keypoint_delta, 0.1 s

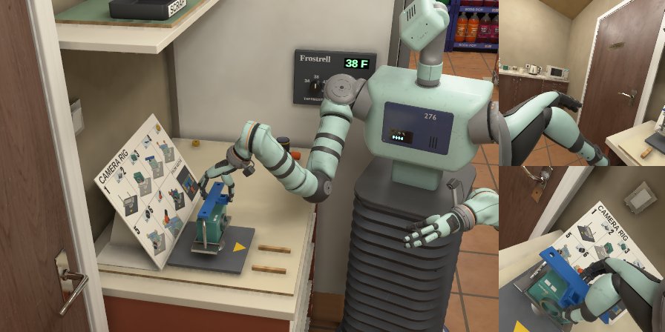R -90 771 1253, -1 100 1, -98 -1 20, 54, tips 13 6 105, 17 73 105, 3 73 105. L 368 769 1078, -87 45 19, 33 25 91, 81, tips 13 10 103, 18 -89 104, 3 -89 105. Base. Camera 952, 0 48 88, 100 1 0

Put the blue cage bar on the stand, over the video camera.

R497504502486500504515501498t502531494i499478497m500488498 L500500500500500500500500500 B500500500
